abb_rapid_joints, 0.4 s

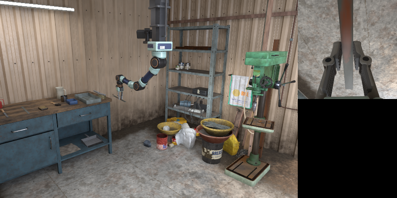R joints -16 39 67 0 -106 16, 531 154 244, 0 0 -100, 0 -100 0, 20. Torso joints 342. Base. Camera -1671 1150 874, 82 -51 -26, -53 -85 0
MoveAbsJ [-16.2,38.6,67.0,-0.1,-105.6,16.2], vmax, fine, tool0;
g_MoveTo 19.5;
Set_torso [342.3];
Set_base [0.0,0.0,0.0];

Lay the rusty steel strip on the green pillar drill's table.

MoveAbsJ [-16.2,38.6,67.2,-0.1,-105.5,16.2], vmax, fine, tool0;
g_MoveTo 0.0;
Set_base [-48.2,-96.0,-1.4];
